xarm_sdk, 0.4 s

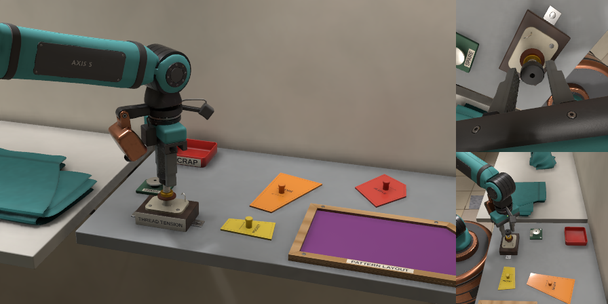R 479 -296 99, 0 0 -100, -74 -67 0, 36. Camera -817 -780 758, 88 24 -40, 27 -96 0
arm.set_servo_cartesian([479.3, -296.1, 99.4, 180.0, 0.0, -48.2])
arm.set_gripper_position(281)

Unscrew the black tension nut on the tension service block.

arm.set_servo_cartesian([479.2, -296.4, 99.0, 179.9, -0.3, -84.7])
